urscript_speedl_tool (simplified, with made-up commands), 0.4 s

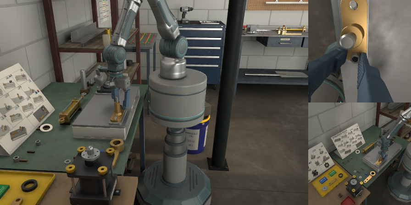R -171 516 1106, 0 100 1, -92 0 38, 28. Base. Camera 1441, 0 41 91, 100 0 0

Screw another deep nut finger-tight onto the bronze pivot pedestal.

speedl(in_tool([0.015, 0.004, -0.008, -0.02, 0.01, -1.28]), a=5)
rq_move(176)
set_base([0.000, 0.000, 0.000])
